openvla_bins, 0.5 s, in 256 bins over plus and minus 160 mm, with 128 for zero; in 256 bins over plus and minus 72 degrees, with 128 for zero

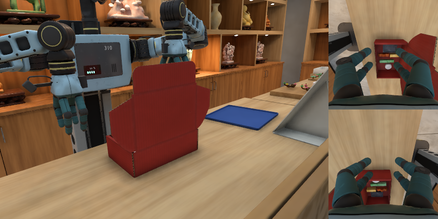R -245 39 581, 4 96 28, -62 -20 76, 50, tips 18 -33 131, 19 33 131, -19 33 131, -19 -33 131. L 38 -105 766, 4 96 28, 62 20 -76, 50, tips 18 33 131, 19 -33 131, -19 -33 131, -19 33 131. Base. Camera 342, -4 -96 -28

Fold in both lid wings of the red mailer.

129 128 127 128 127 128 114 128 128 128 128 128 128 128 128 128 128 128 128 197 163 157 128 130 129 115 128 128 128 128 128 128 128 128 128 128 128 128 128 128 128
